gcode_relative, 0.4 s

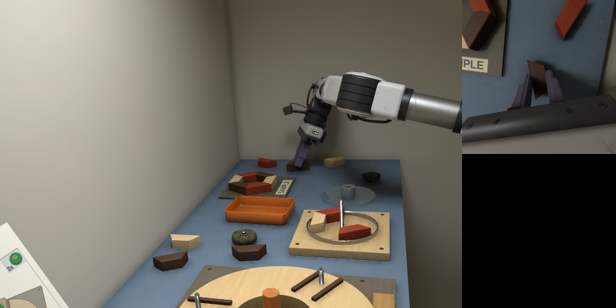R 878 -143 30, 33 26 -91, 63 -78 0, 25. Camera 163 1063 467, 60 -75 -27, -79 -60 -9

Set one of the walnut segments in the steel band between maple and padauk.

G91 G1 X-10.9 Y14.8 Z72.8 A-0.1 B-0.1 C-2.1 S15.8
